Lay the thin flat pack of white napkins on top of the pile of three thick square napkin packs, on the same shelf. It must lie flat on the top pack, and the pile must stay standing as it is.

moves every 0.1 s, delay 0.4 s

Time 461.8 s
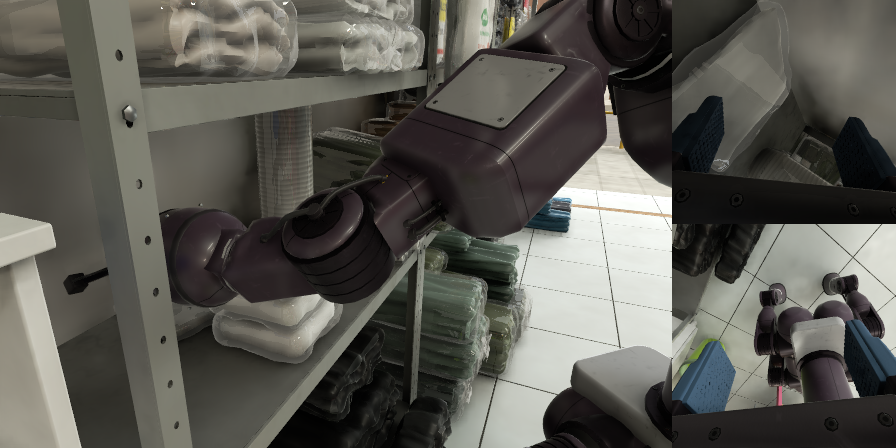C519 R593543478500600500595500531094e665498526 L415590442468556576478417552094e503546364

L500517508
L499515504
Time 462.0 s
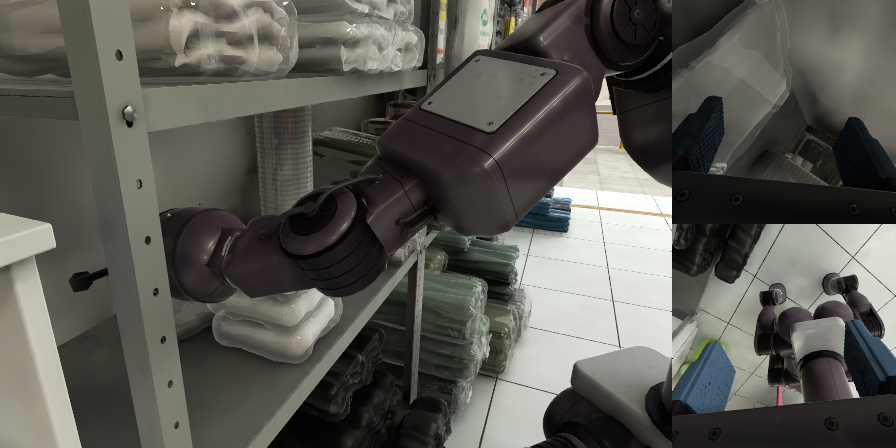C519 R593543478500600500595500531094e665498526 L415592447470557576479418553094e502547369

L499512501
L498510497
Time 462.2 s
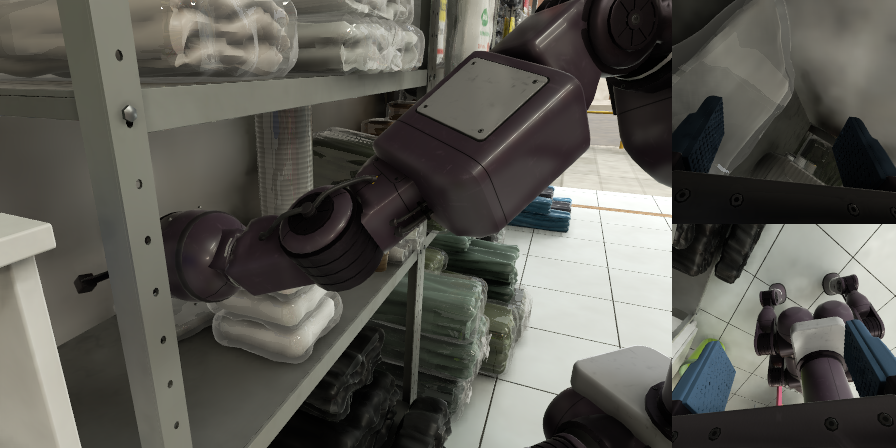C519 R593543478500600500595500531094e665498526 L414595451472558577481418554094e502548374

L493508489499498499500
L488506481499495499500
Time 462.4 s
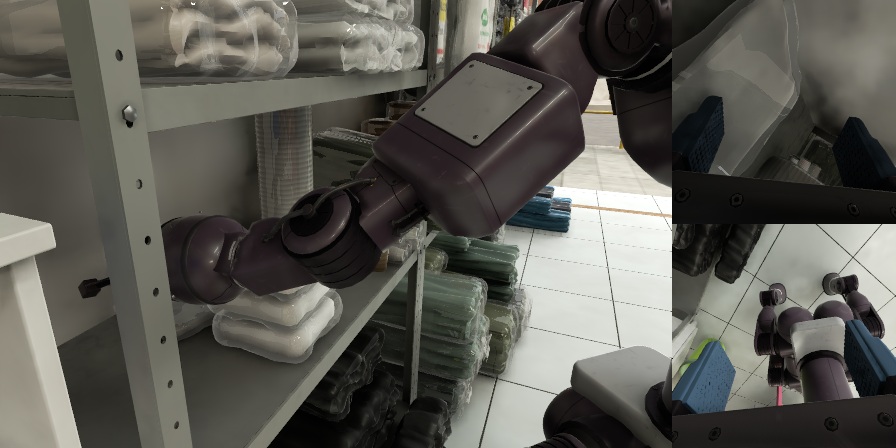C519 R593543478500600500595500531094e665498526 L414599452472558577481418554094e502549378

L483504471498492499500
L481505464498490499500
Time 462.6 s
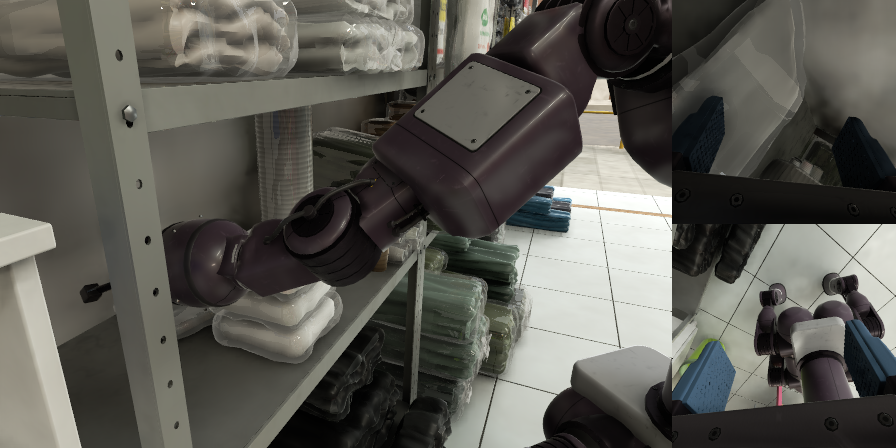C519 R593543478500600500595500531094e665498526 L414601453472558577481418554093e502550381

L480505460498488499500
L481505458497486499500
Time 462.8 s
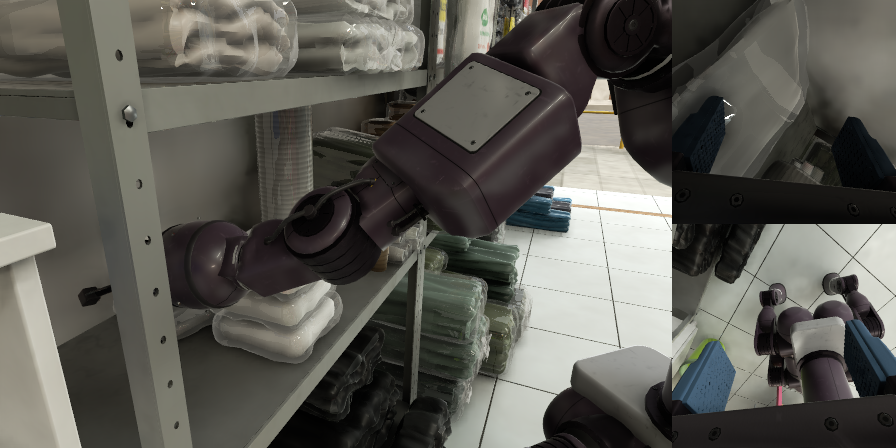C519 R593543478500600500595500531094e665498526 L413602451472558576480419554092e502550381

L483505457496487499500
L484505457496489499500e497492485
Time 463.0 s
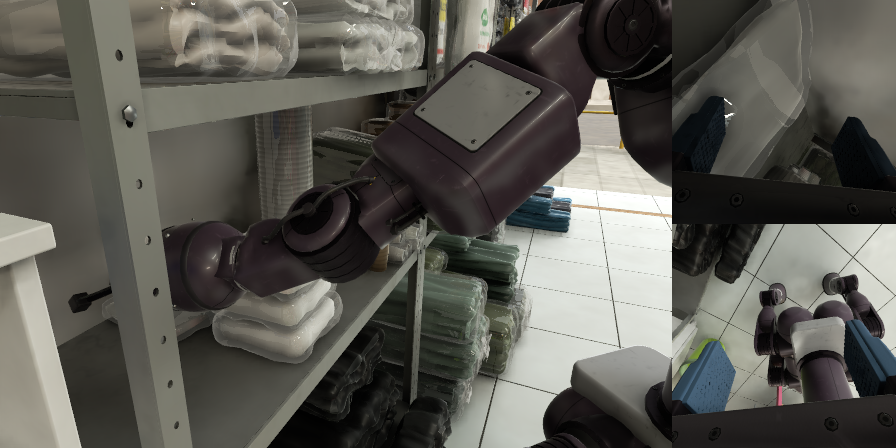C519 R593543479500600500595500531094e665498526 L410602446468559574476419554092e501549380

L485505459497493499500
L486505461497497498500
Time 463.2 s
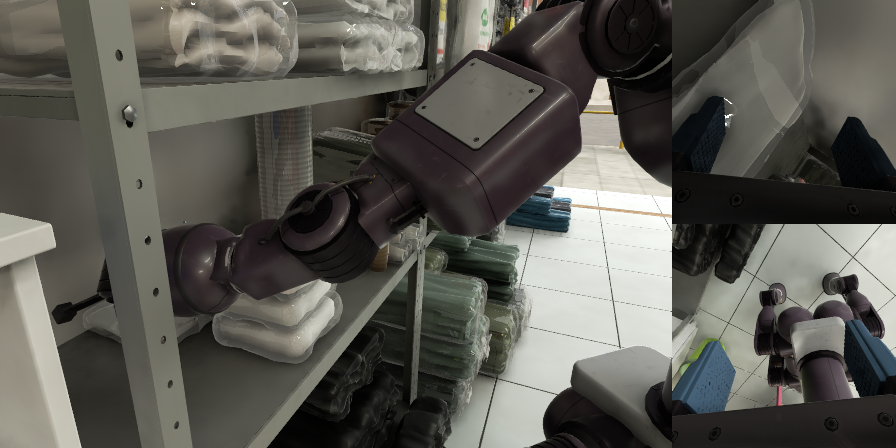C519 R593543478500600500595500531094e665499526 L406602439463560571471420552092e501548378

L489504468497499499500
L492504476497500499500
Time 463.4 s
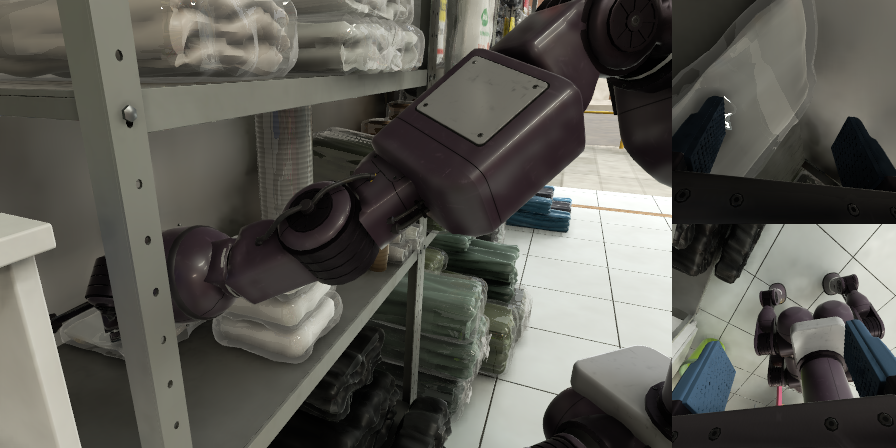C519 R593543478500600500595500531094e665499526 L402602430457562566465421551092e501547375

L495504486
L498503494
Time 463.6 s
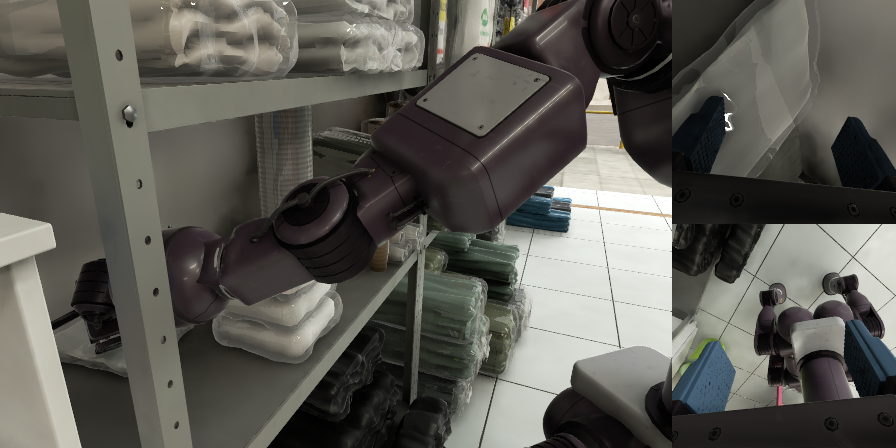C519 R593543478500600500595500531094e665499526 L399603422454563562462423550092e500545373

hold
hold
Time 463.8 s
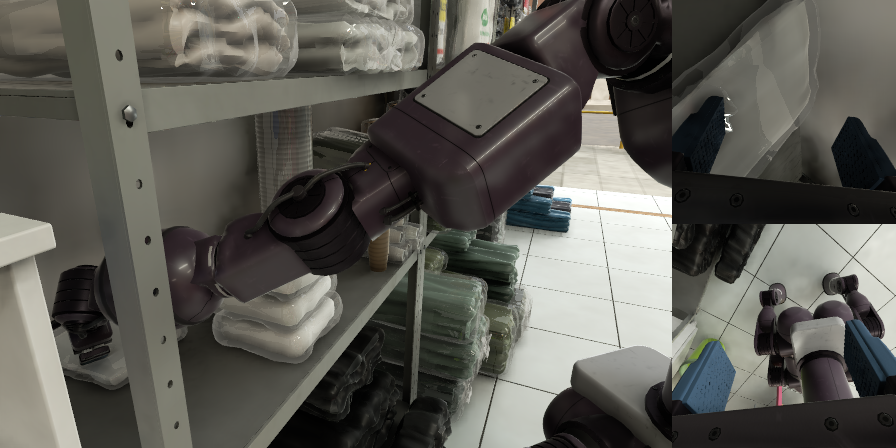C519 R593543478500600500595500531094e665499526 L396603415454565561460424551092e498543374

hold
hold
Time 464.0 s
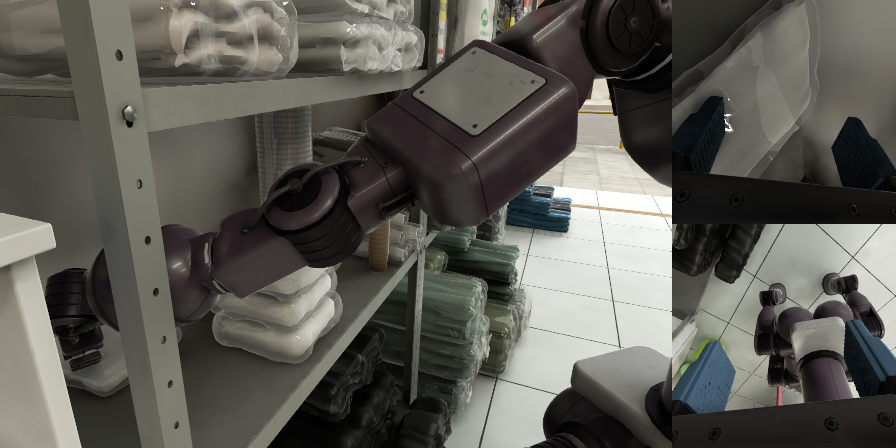C519 R593543478500600500595500531094e665499526 L395603412455566560460425552092e497542376

hold
hold
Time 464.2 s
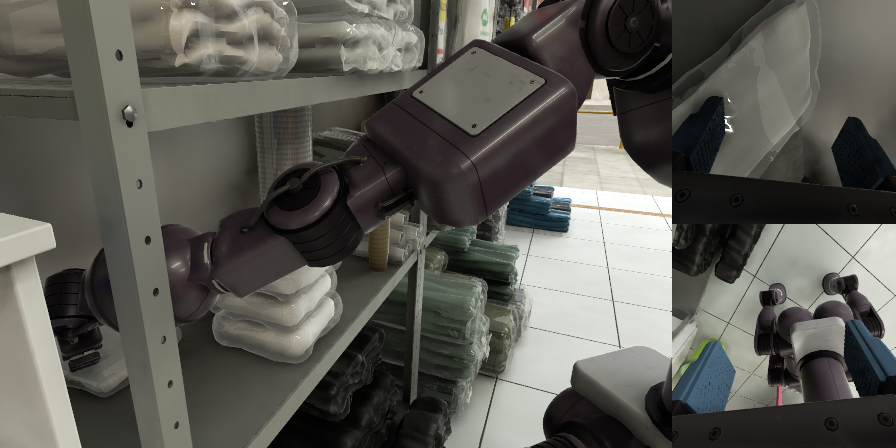C519 R593543478500600500595500531094e665499526 L395603412455566560460425552092e497542376

hold
hold
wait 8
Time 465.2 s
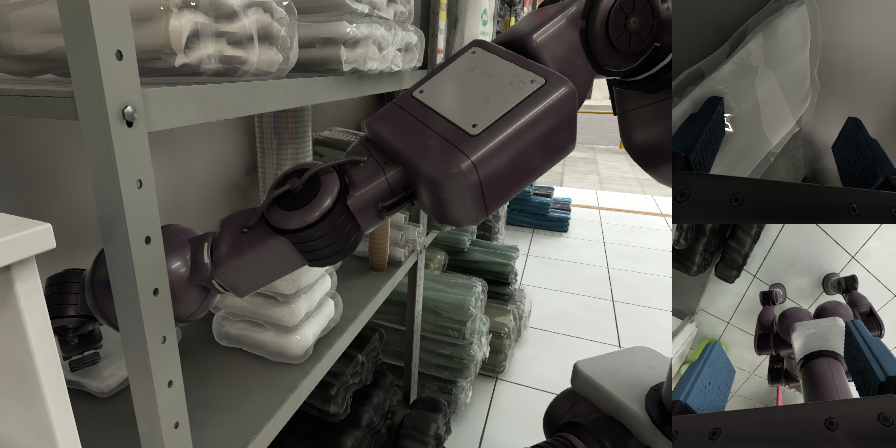C519 R593543478500600500595500531094e665499526 L395603412455566560460425552092e497542376

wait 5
L499494500498498499500
L498484502495496497500
L498479507495491497500
L499478513497487498500
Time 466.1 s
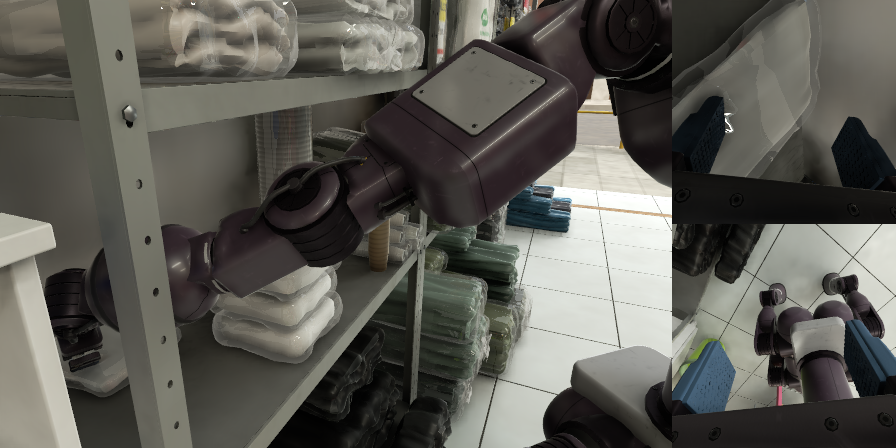C519 R593543478500600500595500531094e665499526 L395603412455566560460425552092e497542376

L501486515499484498500
L501493515500484500500
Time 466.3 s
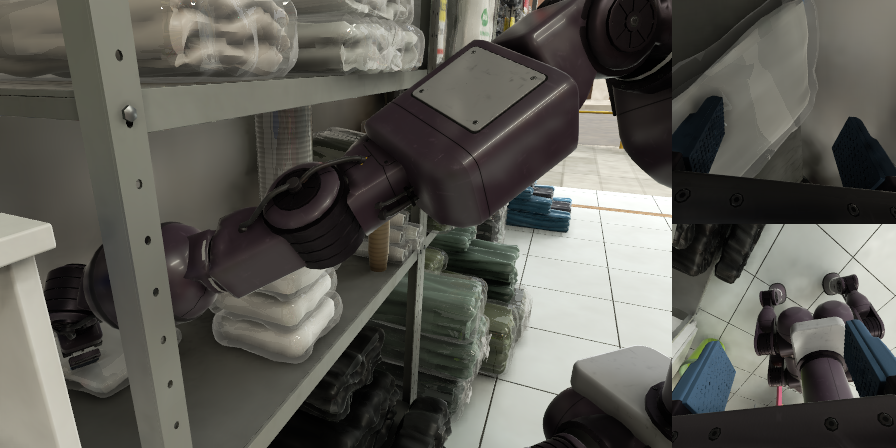C519 R593543479500600500595500531094e665499526 L395601413455568558457427553094e497541374

L502499513501484501500e498494496
L502503512502484502500e501502500
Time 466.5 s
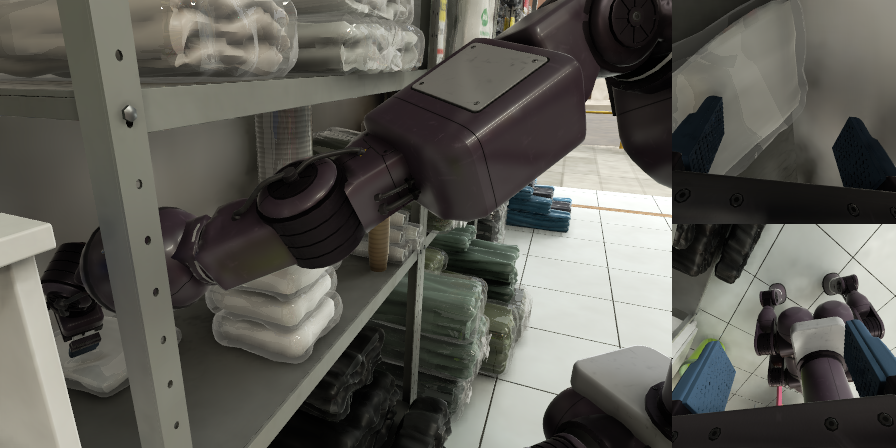C519 R593543478500600500595500531094e665499526 L394596415452571552452429552094e497538369

L502508512503485504500
L503514512503486505500e507517508
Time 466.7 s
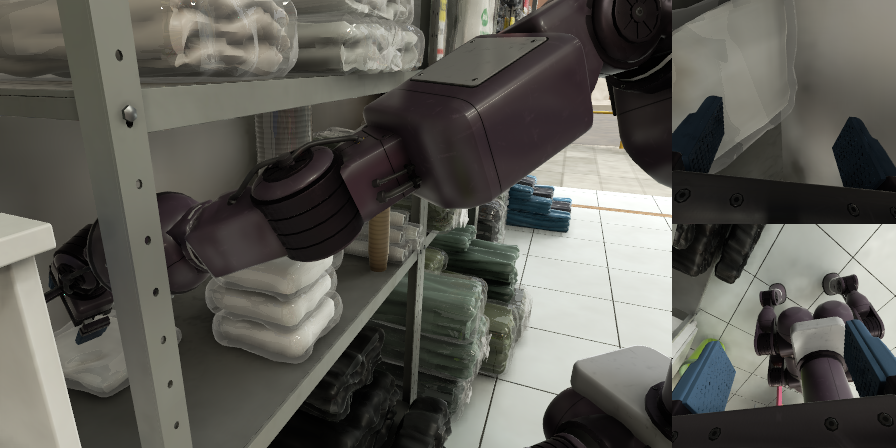C519 R593543478500600500595500531094e665498526 L394593418446571545446430546094e496535365

L504516509503489506500e510521509
L503516504503493506500e512523509
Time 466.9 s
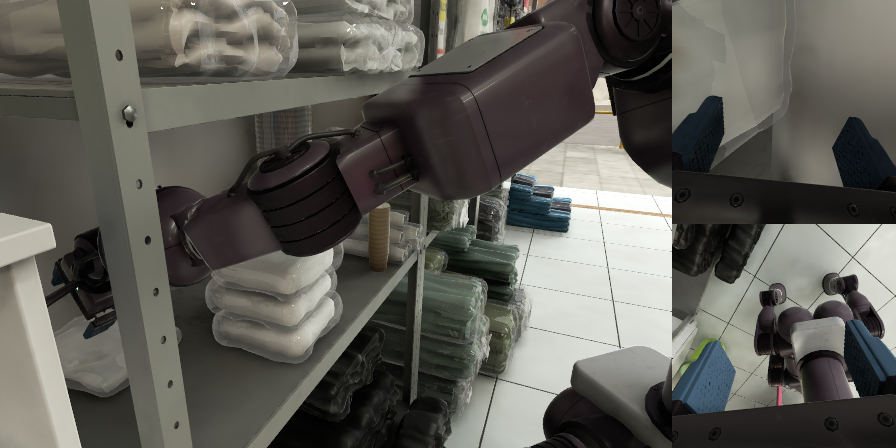C519 R593543478500600500595500531094e665498526 L395593420441570539442429539094e495533364

L504515499502496504500e511519504
L505512496501498502500e509513498
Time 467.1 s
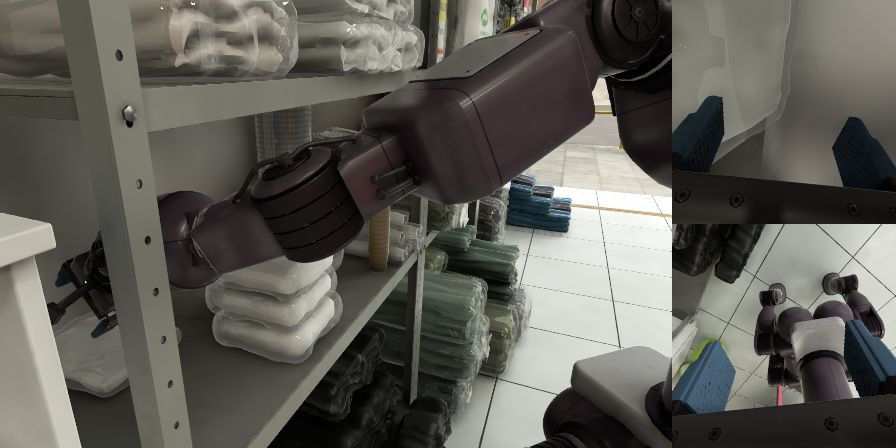C519 R593543478500600500595500531094e665499526 L395596423434567534440426531094e496535365

L511507489500500501500
L518505482500501501500
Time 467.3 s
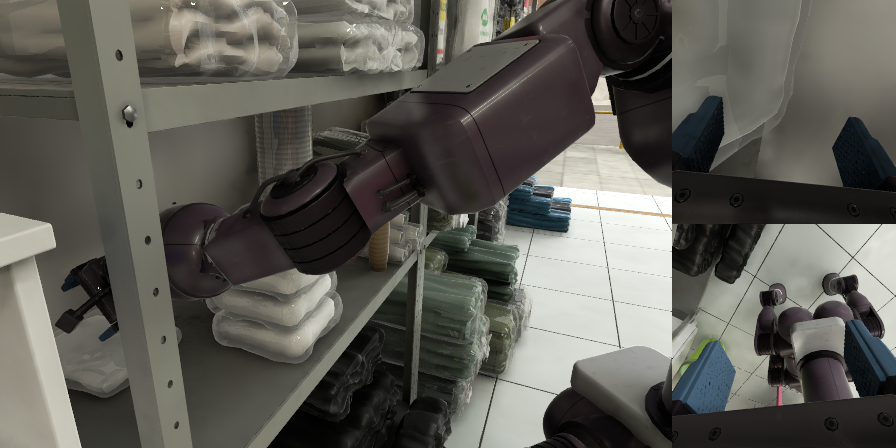C519 R593543478500600500595500531094e665498526 L396599425429564531442423525094e498539367

L526505475500501500500
L532504472
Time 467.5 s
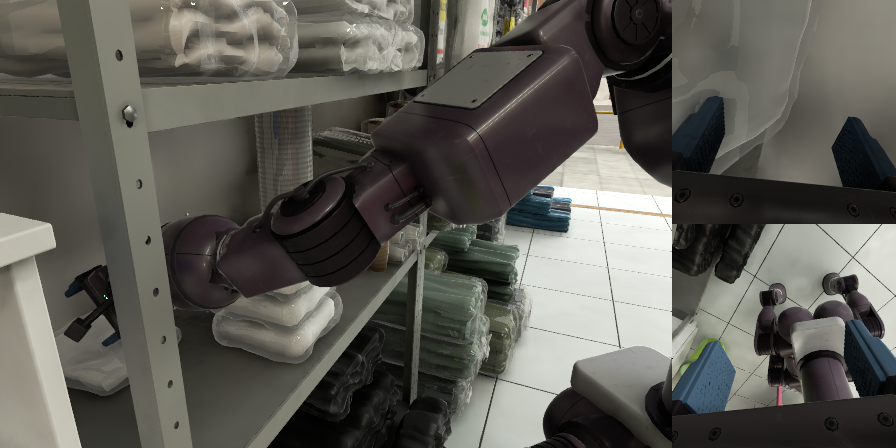C519 R593543478500600500595500531094e665498526 L397601425427561530443421523092e500544368

L537504471500501499500
L539504473500502500500
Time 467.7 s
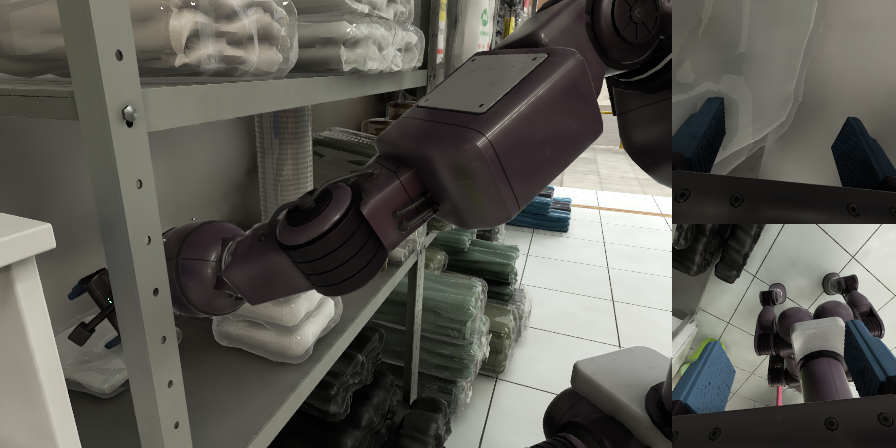C519 R593543479500600500595500531094e665499526 L399602423426560530444420523092e502545365

L540504476
L540503478499501500500
